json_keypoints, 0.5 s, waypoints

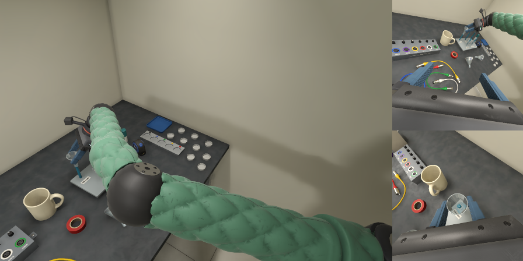R 1038 -335 151, 42 50 -75, 77 -64 1, 44. L 774 119 289, 42 -75 -52, -74 -61 29, 110. Camera 431 100 837, 21 -74 -64, -94 -34 8
{"right": {"points": [987.1, -395.8, 241.2, 1012.9, -314.9, 150.6, 1062.4, -355.7, 151.0]}, "left": {"points": [723.1, 209.0, 351.1, 725.8, 79.6, 307.9, 821.5, 159.4, 270.6]}}

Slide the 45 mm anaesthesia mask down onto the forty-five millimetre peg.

{"right": {"points": [980.7, -456.7, 277.2, 1008.1, -377.3, 186.6, 1053.8, -414.8, 186.8]}, "left": {"points": [723.7, 208.4, 350.9, 726.4, 79.1, 307.5, 822.1, 158.9, 270.3]}}
